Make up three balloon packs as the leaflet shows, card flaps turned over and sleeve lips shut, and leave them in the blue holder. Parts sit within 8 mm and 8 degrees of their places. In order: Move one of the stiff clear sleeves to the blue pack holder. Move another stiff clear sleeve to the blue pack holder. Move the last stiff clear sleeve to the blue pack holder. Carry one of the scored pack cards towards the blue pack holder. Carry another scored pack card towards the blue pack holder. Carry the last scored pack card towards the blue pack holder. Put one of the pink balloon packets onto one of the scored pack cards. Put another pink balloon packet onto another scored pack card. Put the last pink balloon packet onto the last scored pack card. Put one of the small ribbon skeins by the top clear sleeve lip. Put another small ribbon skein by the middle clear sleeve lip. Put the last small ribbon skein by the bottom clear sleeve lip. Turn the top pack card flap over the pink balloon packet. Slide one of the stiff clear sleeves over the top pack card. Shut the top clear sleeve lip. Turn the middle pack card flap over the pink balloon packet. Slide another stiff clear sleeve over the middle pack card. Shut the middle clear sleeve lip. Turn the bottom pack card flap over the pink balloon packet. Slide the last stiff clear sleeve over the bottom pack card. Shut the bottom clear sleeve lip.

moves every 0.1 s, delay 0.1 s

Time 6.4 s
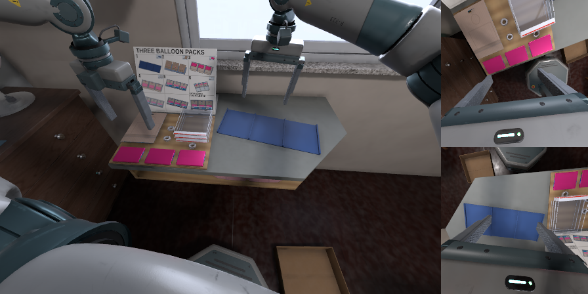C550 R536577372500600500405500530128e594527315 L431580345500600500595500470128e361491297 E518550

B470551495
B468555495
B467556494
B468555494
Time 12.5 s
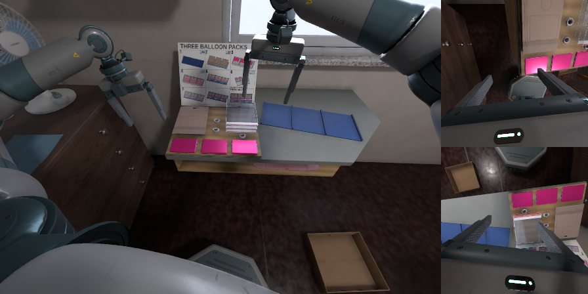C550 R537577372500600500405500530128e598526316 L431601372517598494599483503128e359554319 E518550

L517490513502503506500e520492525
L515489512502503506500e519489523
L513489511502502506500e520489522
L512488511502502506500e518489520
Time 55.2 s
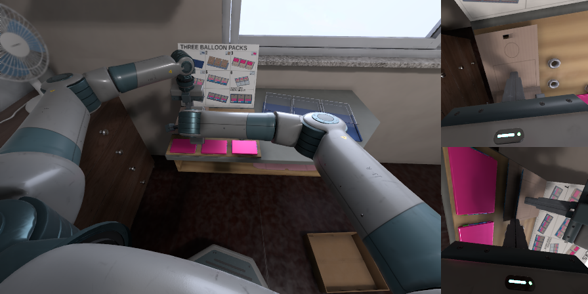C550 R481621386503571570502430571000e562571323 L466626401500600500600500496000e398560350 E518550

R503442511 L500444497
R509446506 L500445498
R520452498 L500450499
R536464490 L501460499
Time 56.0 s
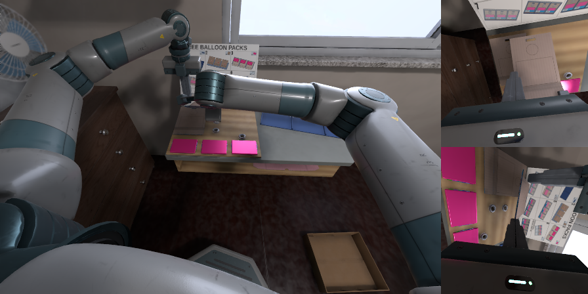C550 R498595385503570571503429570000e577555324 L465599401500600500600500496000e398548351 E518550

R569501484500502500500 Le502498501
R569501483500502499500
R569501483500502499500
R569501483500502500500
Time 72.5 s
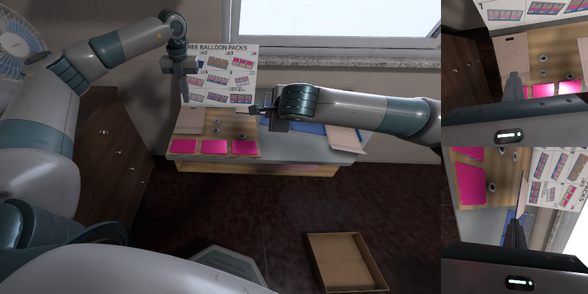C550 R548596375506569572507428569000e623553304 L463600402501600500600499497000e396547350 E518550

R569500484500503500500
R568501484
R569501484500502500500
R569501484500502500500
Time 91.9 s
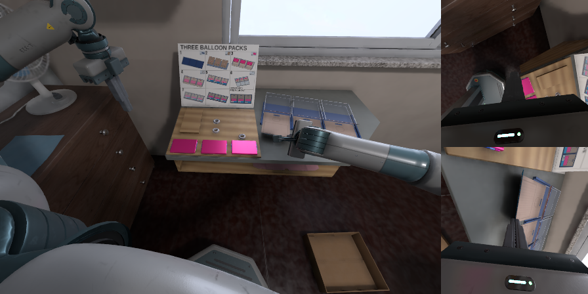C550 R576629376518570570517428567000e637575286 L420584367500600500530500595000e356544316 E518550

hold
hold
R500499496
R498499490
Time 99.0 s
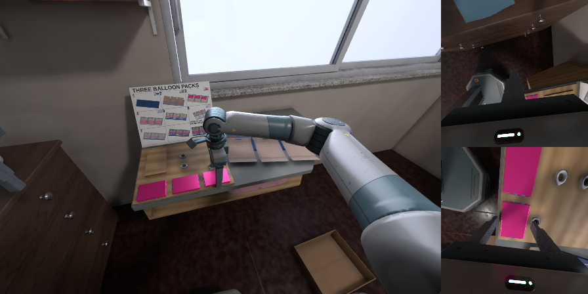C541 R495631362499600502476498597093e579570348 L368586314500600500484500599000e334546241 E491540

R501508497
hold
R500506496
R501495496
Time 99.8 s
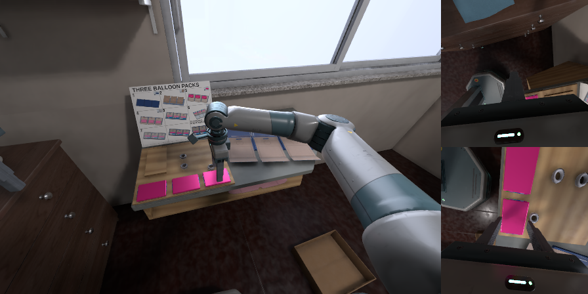C541 R498626362500600501476499597070e581567348 L368587314500600500484500599000e335546240 E491540

R562487523499504500500
R566495526499504500500
R567499527500504500500
R567500527500504500500
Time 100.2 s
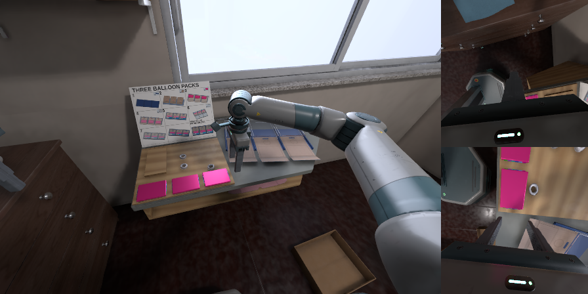C541 R520621371499600500481500598070e600563342 L368586314500600500484500599000e334546240 E491540

R568500527
R568499527500504500500e540494479
R568499526500504499500
R567499527501504499500
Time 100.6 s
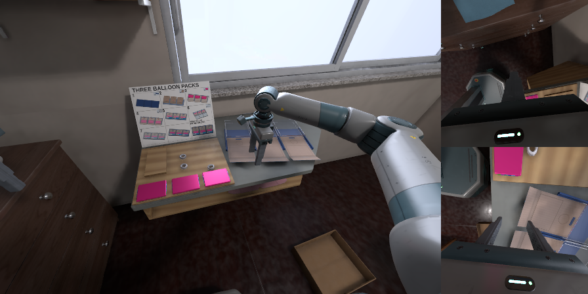C541 R540622380499600500484500599070e611563337 L368586314500600500484500599000e334546240 E491540

R567500527501504499500
R567500527501504500500
R568499526500504500500
R568499526500504500500
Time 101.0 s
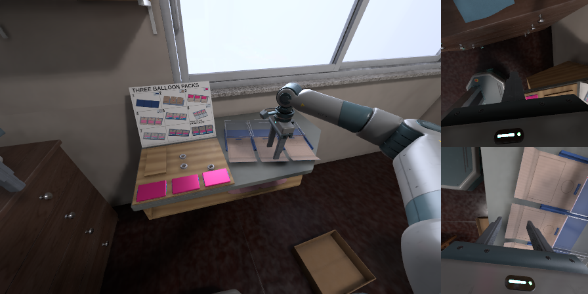C541 R562622389499600500489500599070e622561330 L368587314500600500484500599000e334546240 E491540

R567499527500504499500
R567500527501504499500
R566501526501504499500
R561509524
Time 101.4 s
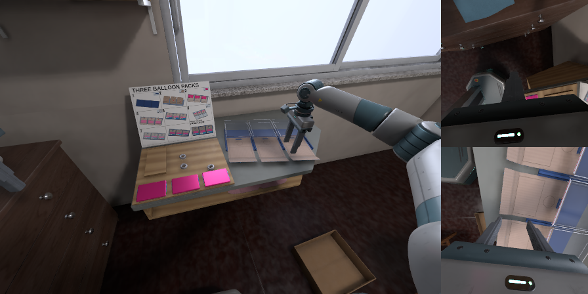C541 R584622398499600500493500600070e628560326 L368587314500600500484500599000e334546240 E491540

R552518522501503500500
R535526516
R519527509
R506520504
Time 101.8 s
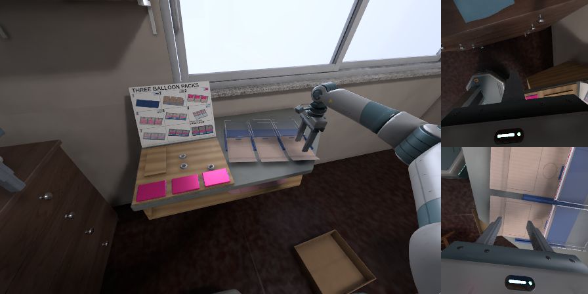C541 R601629406499600500496500600070e628562325 L368586314500600500484500599000e334546240 E491540

hold
hold
hold
R500499499
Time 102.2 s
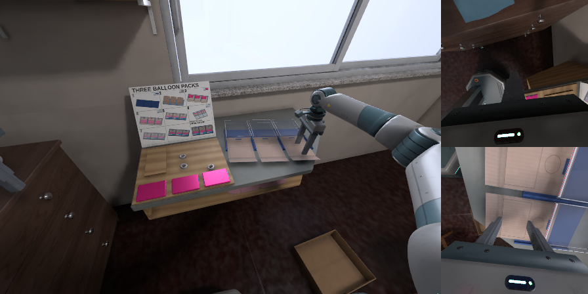C541 R601632406499600500496500600070e628564325 L368586314500600500484500599000e334546240 E491540

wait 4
R499499499
hold
hold
R499487498
R496476497
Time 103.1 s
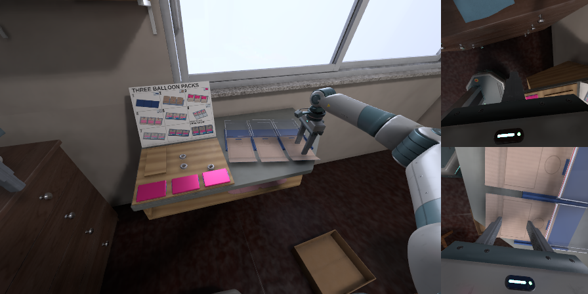C541 R601632406499600500496500600070e628564325 L368586314500600500484500599000e334546240 E491540

R483469492500499500500
R468471485500498500524e498487504
R453480479500497499500
R445489475500497499500
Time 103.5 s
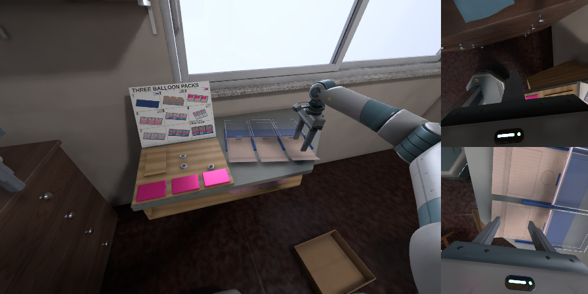C541 R592622402500600501495499600094e629559325 L368586314500600500484500599000e334546240 E491540

R440496472499497500500
R439499472499496501500
R438500472499496501500
R438500472499496501500
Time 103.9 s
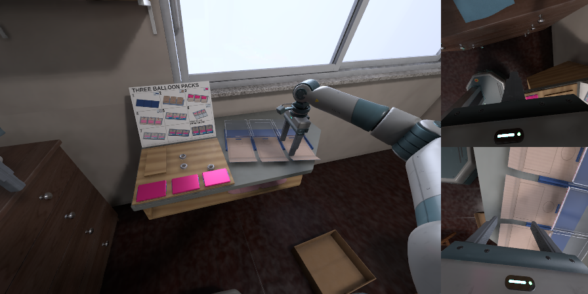C541 R575621395500600501491499600094e627559326 L368586314500600500484500599000e334546240 E491540

R438499472500496500500
R438499472500496500500
R438499472500496500500
R438500472499496501500
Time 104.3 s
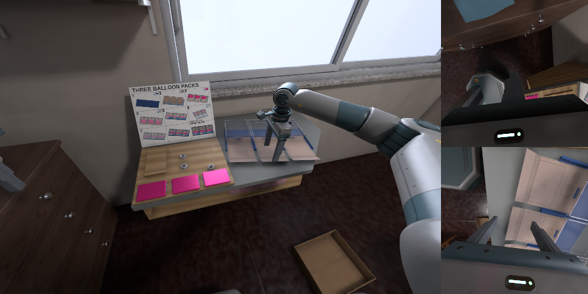C541 R551621384501600501486499599094e618561333 L368586314500600500484500599000e334546240 E491540

R438500472499496501500e465503521
R439499472499496501500e463501521
R439499472
R439499472500496500500
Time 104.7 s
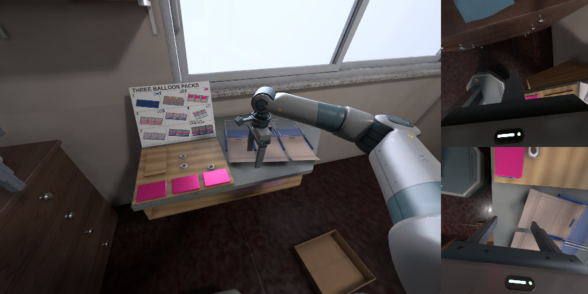C541 R530621375500600500482500598094e607562339 L368587314500600500484500599000e334546240 E491540

R439500472500496500500
R440500473500496500500
R443504474500497501500
R450510477500497501500
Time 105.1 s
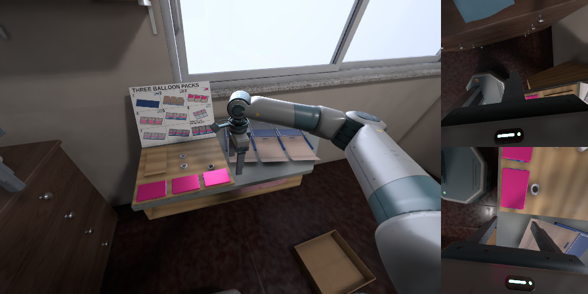C541 R513622368501600500478500598094e596563344 L368587314500600500484500599000e334546240 E491540

R465517483
R481520491
R493516496
hold
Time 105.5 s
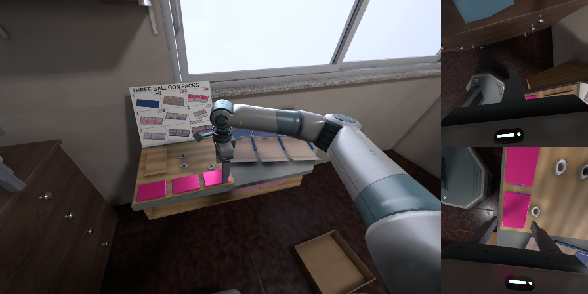C541 R501627363501600500476500597094e585566347 L368587314500600500484500599000e335546240 E491540

hold
R500499499500499500500
hold
hold
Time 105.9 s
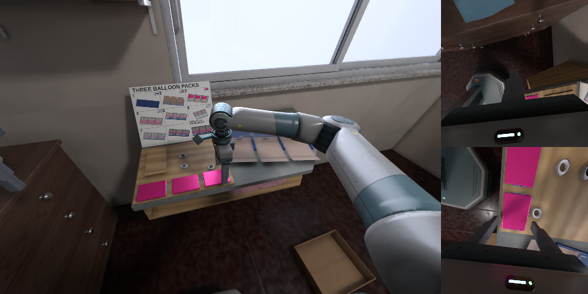C541 R501629362501600500476500597094e584568347 L368587314500600500484500599000e334546240 E491540

hold
hold
hold
R502499499
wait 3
R502505500
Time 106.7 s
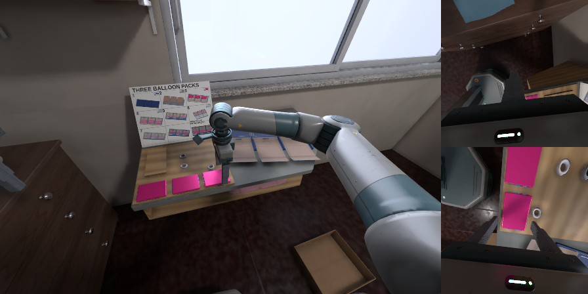C541 R501628362501600500475500597094e584568347 L368587314500600500484500599000e334546240 E491540

R503511500500500501500
R503514500
R503513499
R502508499
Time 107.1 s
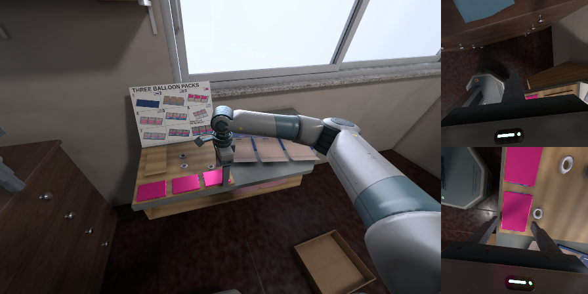C541 R501632362500600500475500597094e585569347 L368587314500600500484500599000e334546240 E491540

R502504499
hold
hold
R501499499500500500476
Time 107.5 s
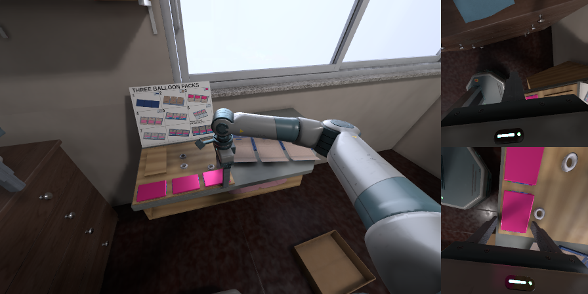C541 R502634362500600500475500597094e585571346 L368587314500600500484500599000e334546240 E491540

hold
hold
hold
R501497500
R501486500500500500493
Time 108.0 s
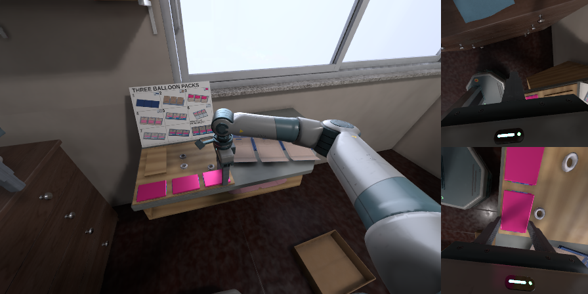C541 R502634362500600500475500597075e585571346 L368587314500600500484500599000e334546240 E491540

R505474501500500500504
R518466506500501500500
R535467513500502500500
R551477520500503500500
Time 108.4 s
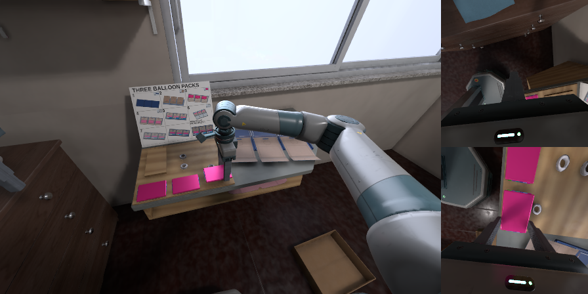C541 R506625364500600500476500597075e589565346 L368587314500600500484500599000e335546240 E491540

R562488524500504500500
R567496525500504500500
R568499525500504500500
R567499525500504500500
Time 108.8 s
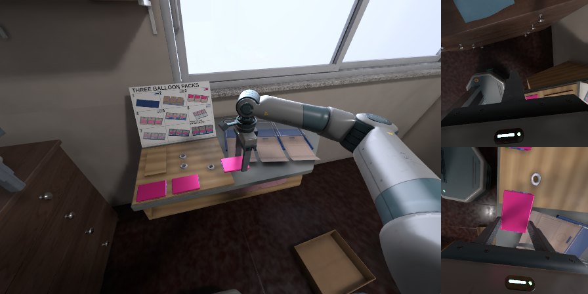C541 R524622372499600500480500598075e601563342 L368587314500600500484500599000e334546240 E491540

R567499526500504500500
R567499526500504500500e536494479
R567500526500504500500e532494480
R567500526501504499500e530493480
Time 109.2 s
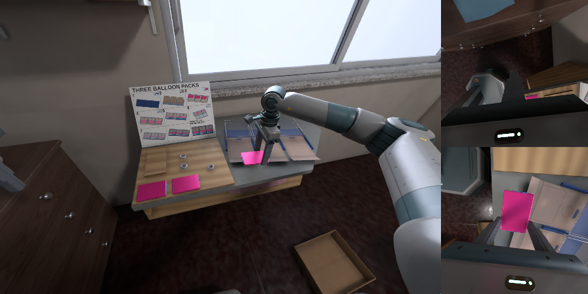C541 R546622381499600499484501599075e616562334 L368587314500600500484500599000e334546240 E491540

R567499526501504499500
R568499526501504499500
R568499526500504500500
R568499526500504500500
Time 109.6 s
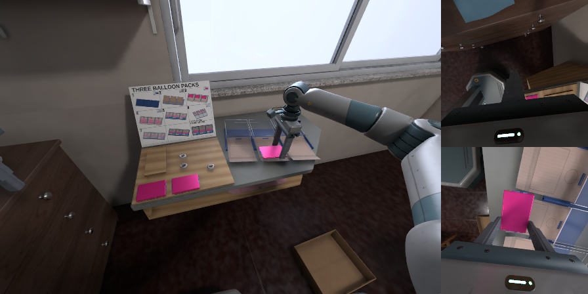C541 R571621391499600499489501599075e627560326 L368586314500600500484500599000e334546240 E491540

R567499526501504500500
R566499526501504499500
R566501526501504499500
R560509524501503499500
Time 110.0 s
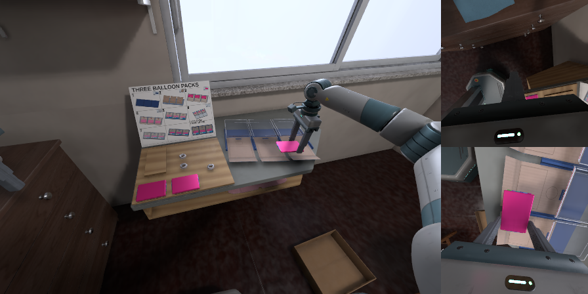C541 R594621400499600499494501600075e630559323 L368586314500600500484500599000e334546240 E491540

R551519521501503499500
R534526515
R519526509
R506519504
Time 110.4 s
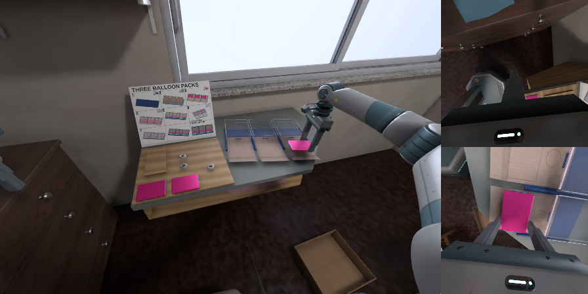C541 R607628405499600499497501600075e630560323 L368586314500600500484500599000e334546240 E491540

hold
hold
hold
hold
hold
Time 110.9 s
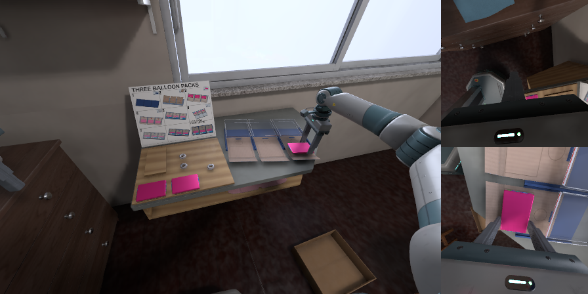C541 R608631406500600500497500600075e629562324 L368586314500600500484500599000e334546240 E491540

hold
hold
hold
R499499499
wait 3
R500502499501500500500
R499505500503499500500
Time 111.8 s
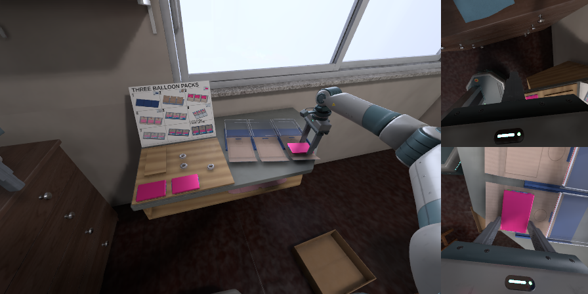C541 R607631406500600500497500600075e629562324 L368586314500600500484500599000e334546240 E491540

R499506500
R500505500
hold
R500500499500500501510
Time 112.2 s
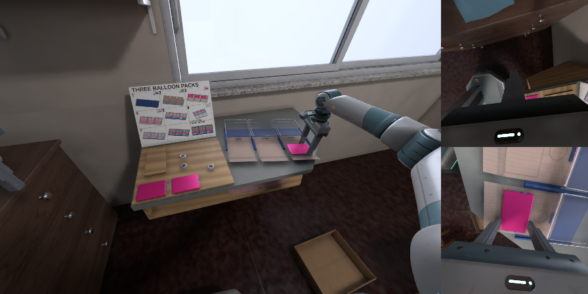C541 R607634407500600502496498600075e630563323 L368586314500600500484500599000e334546240 E491540

R499499499500500501505
R500496499
R500486499
R498473498
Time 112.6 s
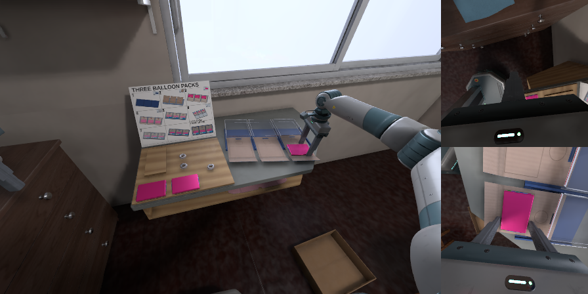C541 R607633406499600502496498600080e630563323 L368586314500600500484500599000e334546240 E491540

R485464493
R469464487500499499514
R452474481500498499500
R441486477499497500500e493494507
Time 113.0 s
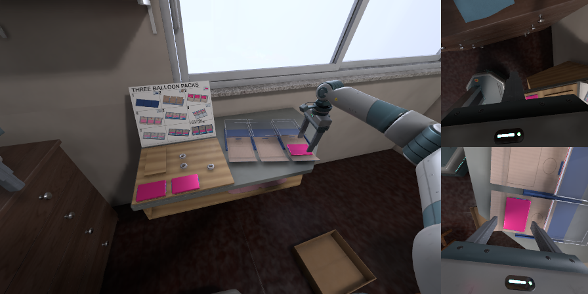C541 R599622403500600503495497600094e631559323 L368586314500600500484500599000e334546240 E491540

R435495475499497500500e489499510
R433498474499497500500e487500511
R432500473499497501500
R432500473499497501500
